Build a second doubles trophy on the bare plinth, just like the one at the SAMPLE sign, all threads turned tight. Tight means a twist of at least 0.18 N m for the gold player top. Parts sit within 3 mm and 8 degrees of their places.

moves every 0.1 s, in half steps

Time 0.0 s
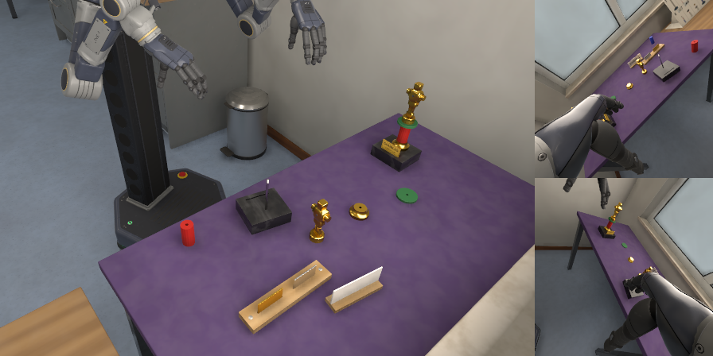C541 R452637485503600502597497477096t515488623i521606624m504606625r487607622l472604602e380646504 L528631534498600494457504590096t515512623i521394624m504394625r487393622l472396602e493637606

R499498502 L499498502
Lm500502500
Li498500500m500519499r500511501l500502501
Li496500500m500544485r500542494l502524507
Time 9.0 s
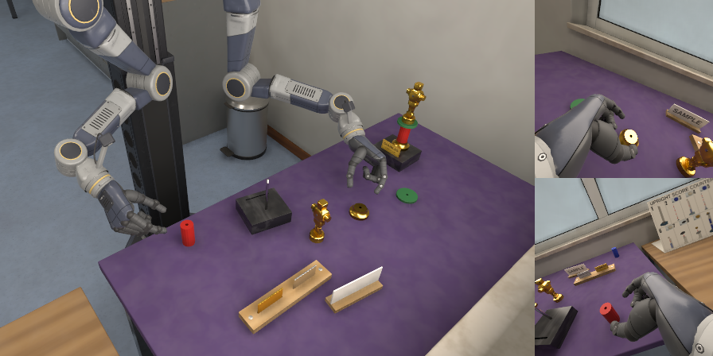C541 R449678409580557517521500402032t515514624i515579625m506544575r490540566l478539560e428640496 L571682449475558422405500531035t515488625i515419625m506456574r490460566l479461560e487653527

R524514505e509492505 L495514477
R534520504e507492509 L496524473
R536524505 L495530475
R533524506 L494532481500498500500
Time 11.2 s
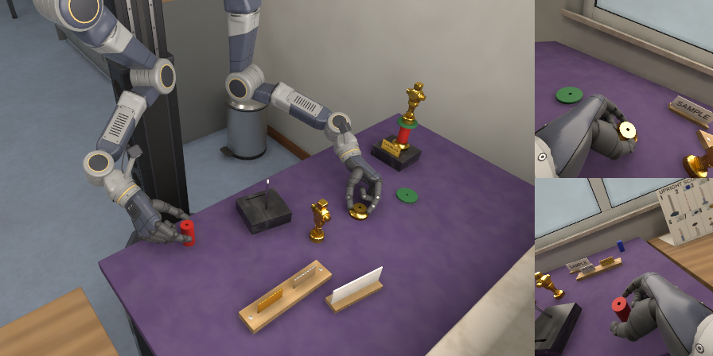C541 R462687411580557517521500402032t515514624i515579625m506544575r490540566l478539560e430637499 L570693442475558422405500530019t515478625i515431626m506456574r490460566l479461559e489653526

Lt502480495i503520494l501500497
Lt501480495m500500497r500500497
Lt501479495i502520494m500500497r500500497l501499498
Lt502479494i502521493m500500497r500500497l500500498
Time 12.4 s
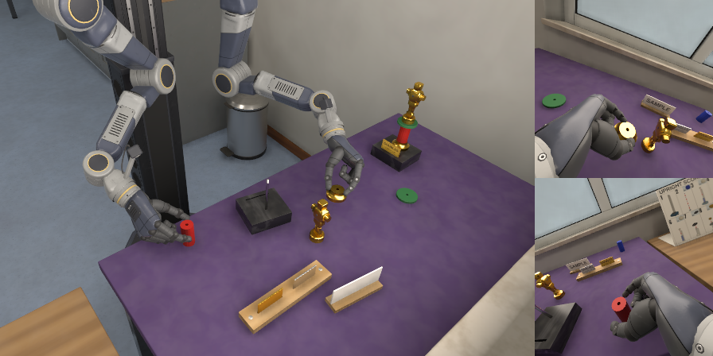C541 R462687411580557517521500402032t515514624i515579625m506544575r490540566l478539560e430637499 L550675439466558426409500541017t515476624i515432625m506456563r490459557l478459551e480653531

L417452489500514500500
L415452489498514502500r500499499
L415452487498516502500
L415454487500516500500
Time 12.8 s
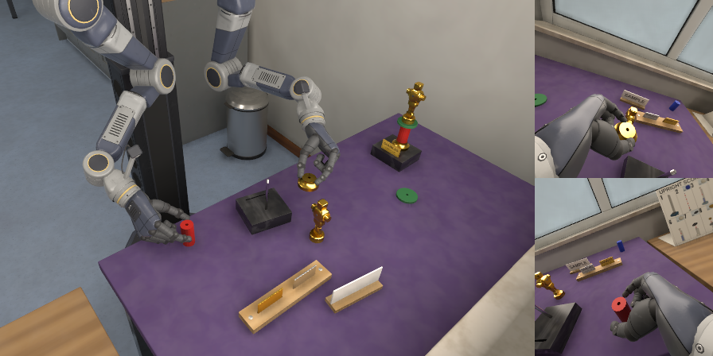C541 R462687411580557517521500402032t515514624i515579625m506544575r490540566l478539560e430637499 L531664437458557429414500551017t515476624i515432625m506455563r490458556l478458551e473651537

L417460489500516500500
L421464489500518500500
L429470490500514500500
L437480492500508500500
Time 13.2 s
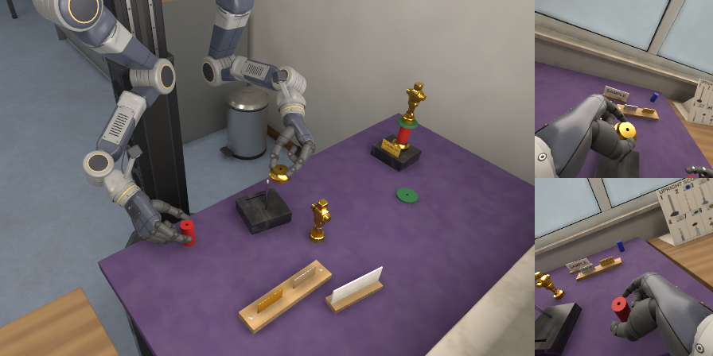C541 R462687411580557517521500402032t515514624i515579625m506544575r490540566l478539560e430637499 L514657434451558435420500560017t515476624i515432625m506455563r490458556l478458551e470650541

L452492494498506500500
L472508496
L490512501
hold
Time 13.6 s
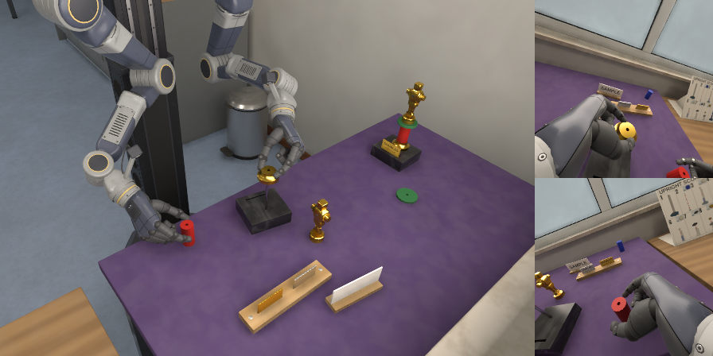C541 R462687411580557517521500402032t515514624i515579625m506544575r490540566l478539560e430637499 L509659434450557435421500561017t515476624i515432625m506455563r490458556l478458551e468649543

L500502502
hold
hold
hold
L498500502502502500500
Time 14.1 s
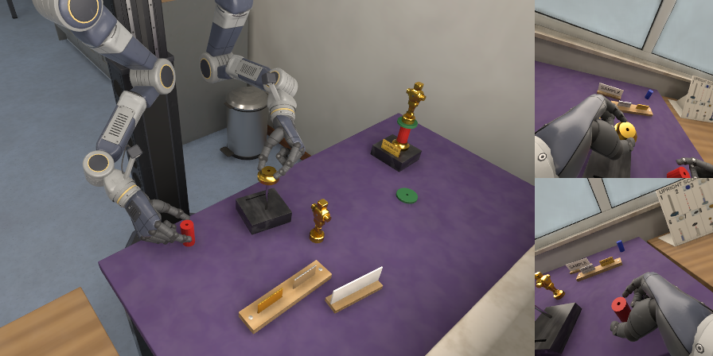C541 R462687411580557517521500402032t515514624i515579625m506544575r490540566l478539560e430637499 L509659434450557435421500561017t515476624i515432625m506455563r490458556l478458551e468649543

L498502502
L498506502
L498508502
L498508502
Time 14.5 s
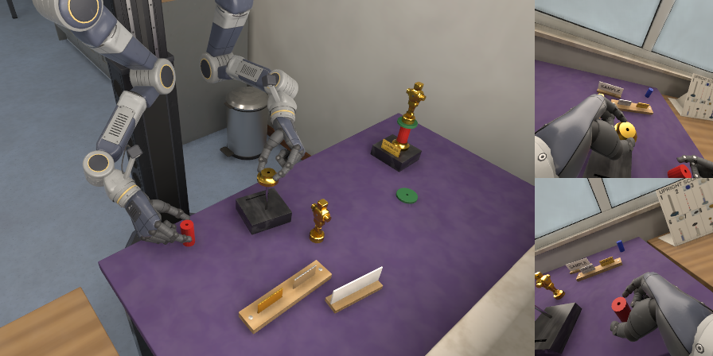C541 R462687411580557517521500402032t515514624i515579625m506544575r490540566l478539560e430637499 L509660434449558436421499562017t515476624i515432625m506455563r490458556l478458551e468649543

L498508502
L498510502
L498510502
L498508502
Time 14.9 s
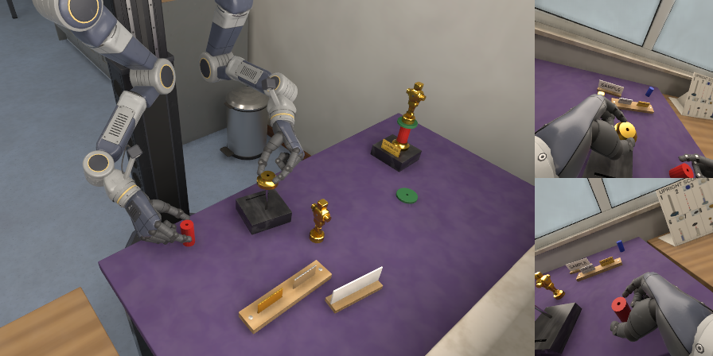C541 R462687411580557517521500402032t515514624i515579625m506544575r490540566l478539560e430637499 L509663434449558436421499562017t515476624i515432625m506455563r490458556l478458551e468649544

hold
hold
hold
L500514502
L500530502
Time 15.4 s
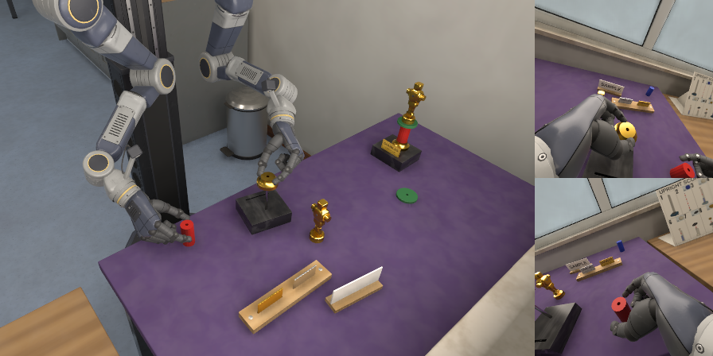C541 R462687411580557517521500402032t515514624i515579625m506544575r490540566l478539560e430637499 L509664434449558436421499562017t515476624i515432625m506455563r490458556l478458551e467649544

L498542502
L498548500
L498552502
L500552502
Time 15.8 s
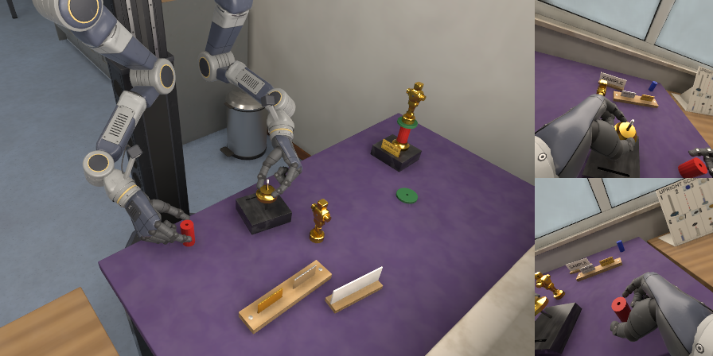C541 R462687411580557517521500402032t515514624i515579625m506544575r490540566l478539560e430637499 L509675434449558436422499562017t515476624i515432625m506455563r490458556l478458551e467649545

L500546502
L500536502
L498528502
L498520500
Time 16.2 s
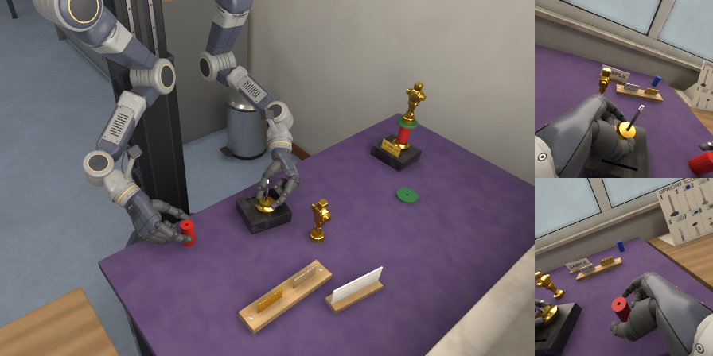C541 R462687411580557517521500402032t515514624i515579625m506544575r490540566l478539560e430637499 L509684434449558436421499562017t515476624i515432625m506455563r490458556l478458551e467649545

L498510500
hold
L498502502502500500500
hold
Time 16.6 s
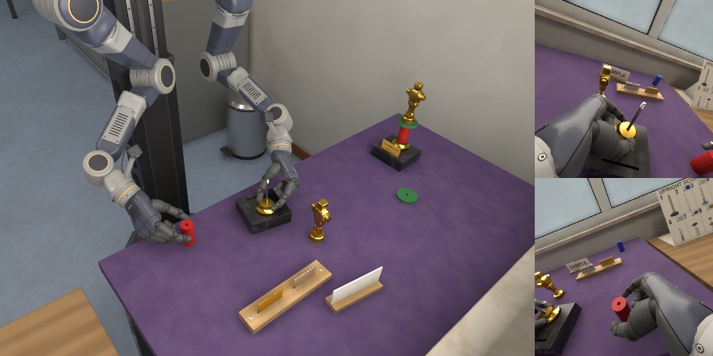C541 R462687411580557517521500402032t515514624i515579625m506544575r490540566l478539560e430637499 L509685434449558436421499562018t515476624i516432625m506455563r490458556l478458551e468649544

hold
L500500502500500500500
hold
hold
L498500500
L500500502
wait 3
Rt500502500i500499500 Lt503479494i503521493
Rt500506500i500495500 Lt501490498i501510498
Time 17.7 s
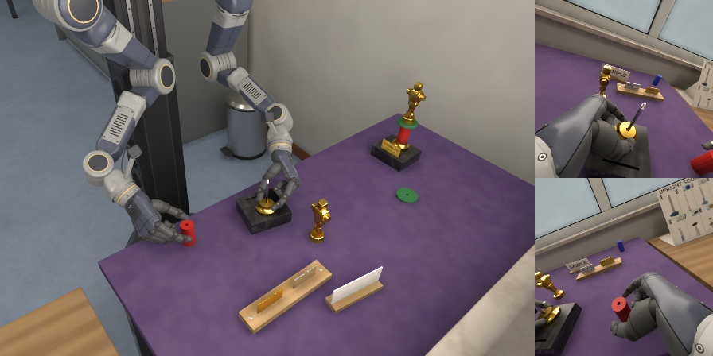C541 R462687411580557517521500402032t515514624i515579625m506544575r490540566l478539560e430637499 L509685434449558436421499562018t515476624i516432625m506455563r490458556l478458551e468649544

Lt500501500i499500500
Rt500505500i500495500 L498498500t500502500i500498500
Rt500504500i500496500 Lt500502500i500497500
Rt500504500i500496500 Lt500503500i500497500
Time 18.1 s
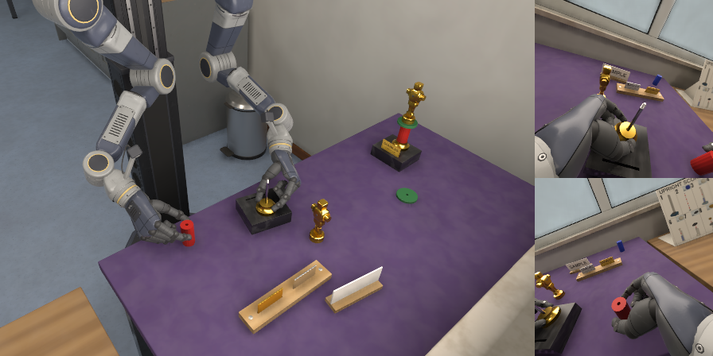C541 R462687411580557517521500402023t515521625i516573625m506544575r490540566l478539560e430637499 L509685434449558436421499562021t515479624i516429626m506455563r490458556l478458551e468649544

Rt500504500i500496500 Lt500506500i500493500m500501503r500501502l500501502
Rt499504500i499496500 Lt500504500i500495500m500501507r500501504l501502503
Rt499504500i499496500 Lm500502507r500501503l501502505
Rt500505500i500495500 Li499499500m500500506r500501506l500500504
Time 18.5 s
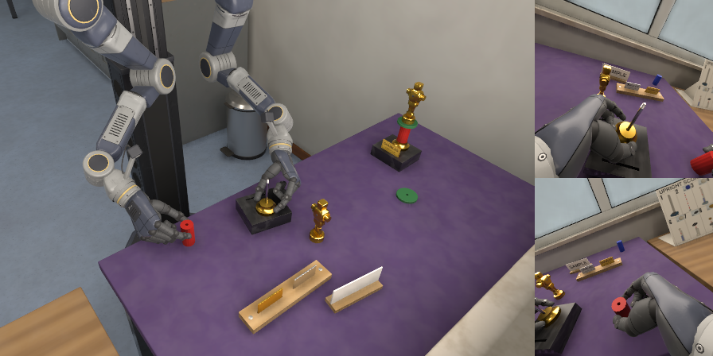C541 R462687411580557517521500402016t515525625i515569625m506544575r490540566l478539560e430637499 L509685434449558436421499562028t515483624i516424626m506457569r490459560l479460554e468649544

Rt500505500i500495500 Lm500500504l500500502
Rt501504499i501496499m500500499r500500499 Lm500499503r500501504l500500502
Rt501510497i501490497m500500497r500500497l501500498 Lr500500502
Rt501515495i502484495 Lm500500501r500500502l500500502
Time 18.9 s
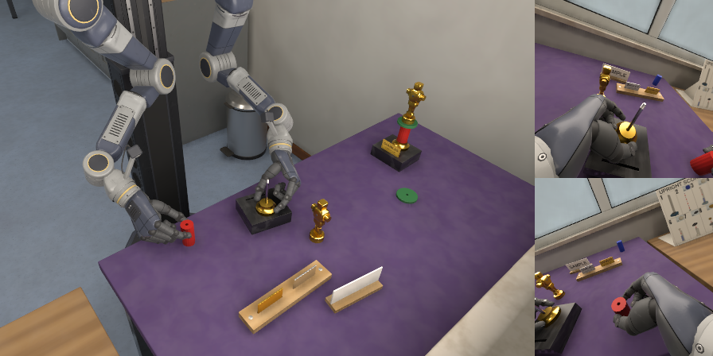C541 R462687411580557517521500402014t515527625i515567626m506544574r490540566l478539559e430637499 L509685434449558436421499562029t515484624i515423626m506456573r490460565l478460557e468649544

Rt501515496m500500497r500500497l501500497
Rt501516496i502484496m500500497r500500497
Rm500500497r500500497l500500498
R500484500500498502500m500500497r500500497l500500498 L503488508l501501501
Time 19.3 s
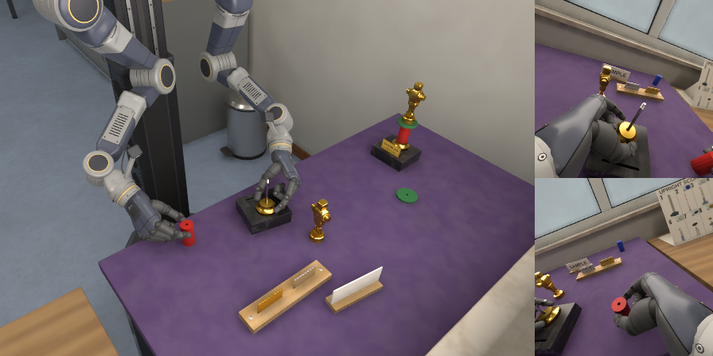C541 R462687411580557517521500402012t515528624i515566625m506544570r490540562l479539556e430637499 L509685434449558436421499562029t515484624i515423626m506457574r490460566l478460559e468649544

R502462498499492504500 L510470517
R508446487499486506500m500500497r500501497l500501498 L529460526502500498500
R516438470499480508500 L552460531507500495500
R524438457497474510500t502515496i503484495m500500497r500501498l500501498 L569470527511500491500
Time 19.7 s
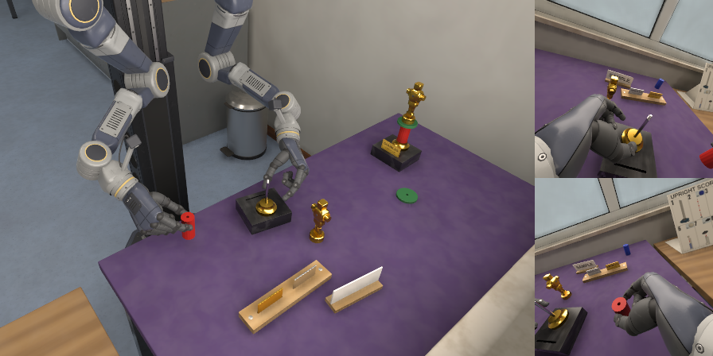C541 R464676408575561525531500405012t514528624i515566626m506544566r490541558l479540553e425641496 L516677439450560437421499562029t515484624i515423626m506457574r490460566l479461560e467649543

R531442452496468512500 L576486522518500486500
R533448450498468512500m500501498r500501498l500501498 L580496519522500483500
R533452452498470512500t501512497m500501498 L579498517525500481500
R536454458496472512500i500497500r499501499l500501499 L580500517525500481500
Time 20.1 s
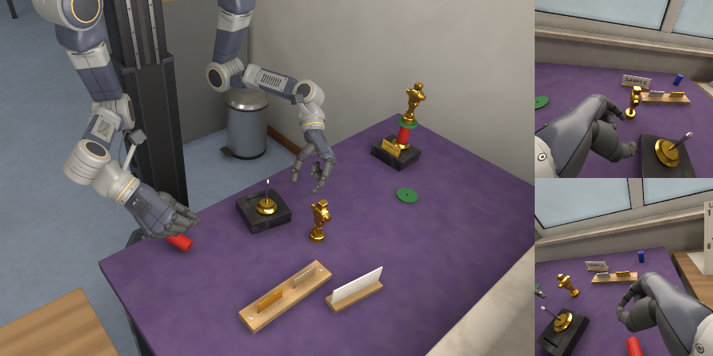C541 R471665398561568540552503415000t516541621i517553621m506545563r490542556l478541551e406652471 L534676443458575448421499561029t515484624i515423626m506457574r490460566l479461560e476652535

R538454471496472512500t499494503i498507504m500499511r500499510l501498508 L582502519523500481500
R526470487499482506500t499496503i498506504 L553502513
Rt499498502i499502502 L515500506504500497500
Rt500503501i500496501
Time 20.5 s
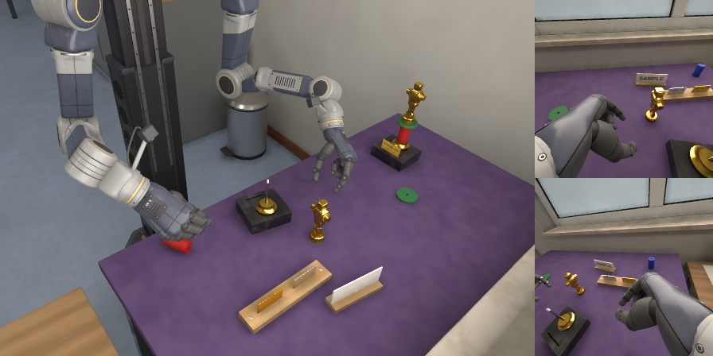C541 R476659394551572547563506423000t515537624i516559626m506544574r490540566l479539559e396652451 L546677446465583457421498561029t515484624i515423626m506457574r490460566l479461560e482653530

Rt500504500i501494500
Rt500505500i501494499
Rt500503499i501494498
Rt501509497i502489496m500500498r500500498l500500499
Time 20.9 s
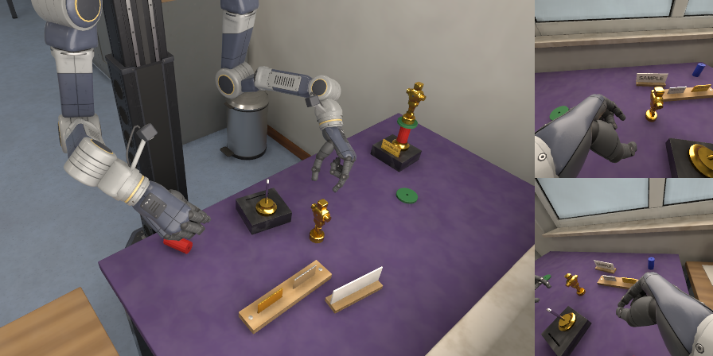C541 R476659394552572547563505423000t515541625i517553626m506544574r490541566l479539559e396652452 L545677446465583457421499561029t515484624i515423626m506457574r490460566l479461560e482653530

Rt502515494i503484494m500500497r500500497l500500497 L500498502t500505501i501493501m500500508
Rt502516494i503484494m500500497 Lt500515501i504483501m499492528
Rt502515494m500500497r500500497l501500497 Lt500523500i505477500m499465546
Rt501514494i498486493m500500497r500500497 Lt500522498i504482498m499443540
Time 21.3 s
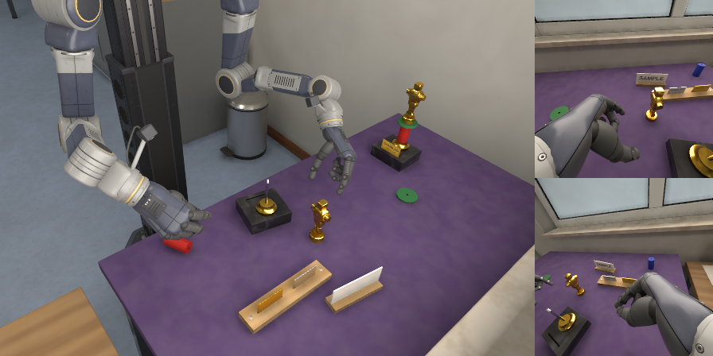C541 R476659394552572547563505423000t514545623i524547625m506544571r491541563l479539556e396652452 L545677446465583457421499561057t515498626i518406627m505447605r490460566l479461560e482653530

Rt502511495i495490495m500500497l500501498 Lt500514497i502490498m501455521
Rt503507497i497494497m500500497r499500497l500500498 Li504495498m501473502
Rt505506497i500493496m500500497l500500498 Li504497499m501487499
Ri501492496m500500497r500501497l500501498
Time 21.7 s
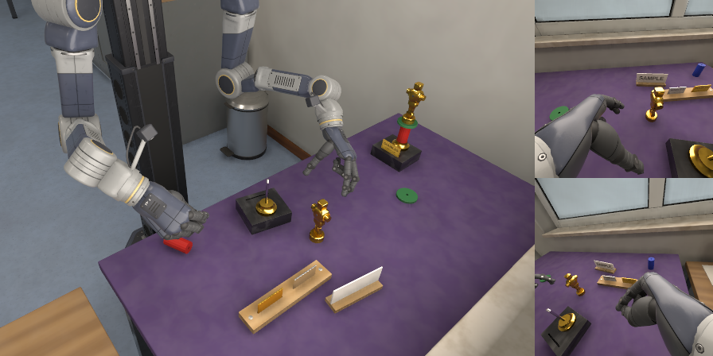C541 R476659394552572547563505423000t510549620i521544623m506544567r490540559l479540553e396652452 L545677446465583457421499561096t515512623i523395624m506398625r490460566l479461560e482653530

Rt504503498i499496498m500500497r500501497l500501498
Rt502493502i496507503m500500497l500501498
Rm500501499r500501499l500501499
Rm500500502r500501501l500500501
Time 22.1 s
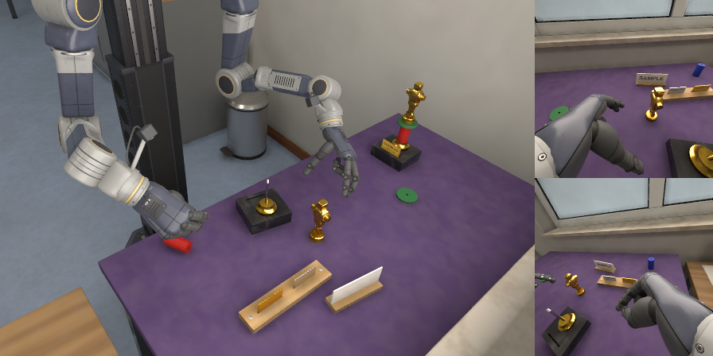C541 R476659394552572547563505423000t510548620i520545623m506544563r490541557l478541551e396652452 L545677446465583457421499561096t515512623i524394624m506394625r490460566l479461560e482653530

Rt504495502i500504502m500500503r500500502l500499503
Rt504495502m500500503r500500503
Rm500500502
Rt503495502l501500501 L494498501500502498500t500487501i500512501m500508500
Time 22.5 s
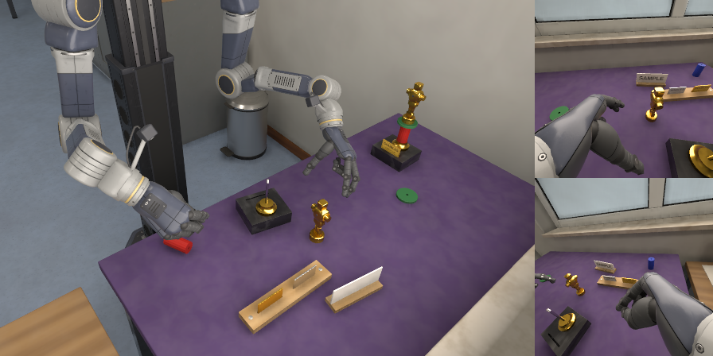C541 R476659394552572547563505423000t509547620i520546624m506544567r490542560l478540554e396652452 L545677446465583457421499561096t515512623i524394624m506394625r490460566l479461560e482653530

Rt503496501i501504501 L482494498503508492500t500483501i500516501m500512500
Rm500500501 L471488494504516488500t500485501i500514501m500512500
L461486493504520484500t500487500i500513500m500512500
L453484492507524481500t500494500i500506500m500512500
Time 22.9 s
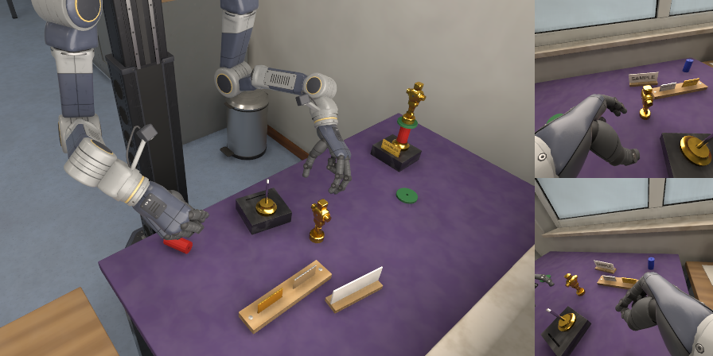C541 R476659394552572547563505423000t509546620i520544623m506544568r490542560l479540554e396652452 L540675445468587462428503569068t515494624i524413626m506408625r490460566l479461560e481653532

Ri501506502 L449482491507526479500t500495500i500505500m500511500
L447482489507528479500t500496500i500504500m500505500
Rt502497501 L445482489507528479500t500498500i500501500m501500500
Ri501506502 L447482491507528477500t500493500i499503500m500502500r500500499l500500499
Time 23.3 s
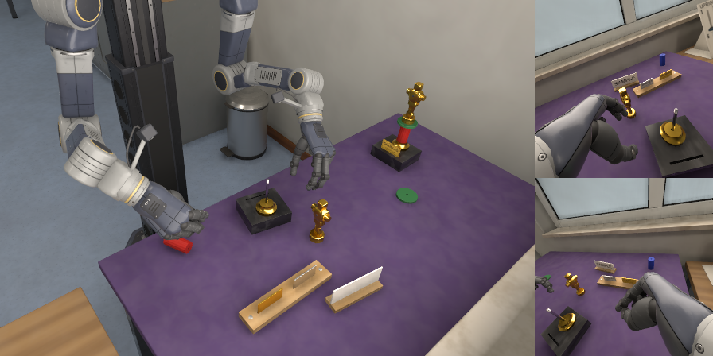C541 R476659394552572547563505423000t509546620i520544623m506544568r490542560l479540554e396652452 L528672443476593473445510583055t515488624i524418625m506418625r490460566l479461560e479652534

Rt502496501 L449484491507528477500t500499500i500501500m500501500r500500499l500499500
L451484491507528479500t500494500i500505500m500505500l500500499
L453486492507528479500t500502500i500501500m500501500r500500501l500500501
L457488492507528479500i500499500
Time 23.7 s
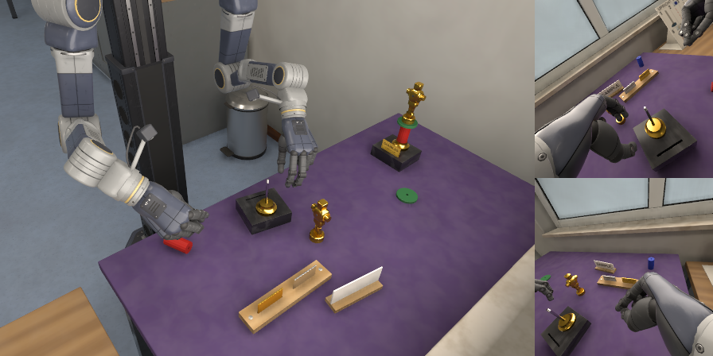C541 R476659394552572547563505423000t509545619i521544623m506544568r490542560l479540554e396652452 L518669441489598483466513593047t515484624i524422625m506421625r490460566l479461559e480652535

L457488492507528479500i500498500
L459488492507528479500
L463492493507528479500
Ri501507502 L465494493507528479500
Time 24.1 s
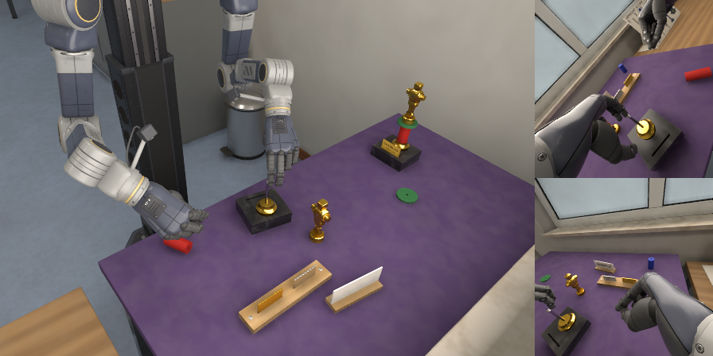C541 R476659394552572547563505423000t509545619i521544623m506544568r490542560l479540554e396652452 L510667439502599489489511599052t515487624i524420625m506420625r490460567l479461560e482652535

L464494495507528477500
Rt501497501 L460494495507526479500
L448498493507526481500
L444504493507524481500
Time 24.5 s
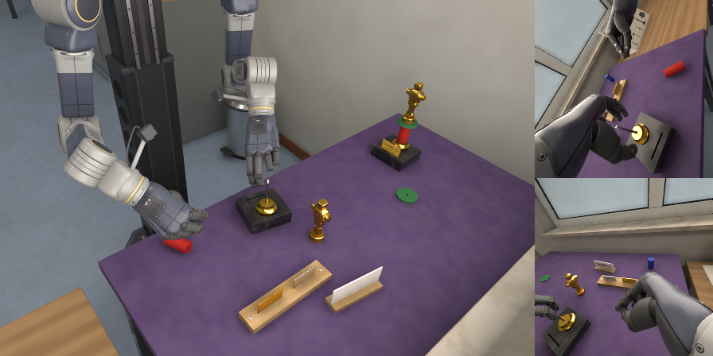C541 R476659394552572547563505423000t509544619i521545624m506544568r490542560l479540554e396652452 L501666438517598493511506599052t515487624i524420625m506420625r490460567l479461560e484653533

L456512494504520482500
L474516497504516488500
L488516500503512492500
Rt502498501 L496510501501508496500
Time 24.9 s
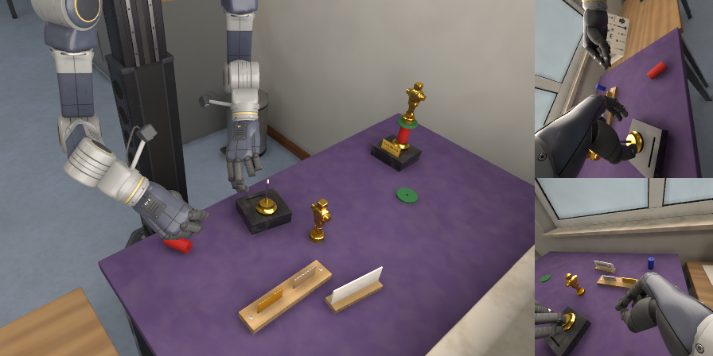C541 R476659394552572547563505423000t509543620i521546624m506544568r490542560l479540554e396652452 L495669436526596493524500597052t515487624i524420625m506420625r490460567l479461560e485653533

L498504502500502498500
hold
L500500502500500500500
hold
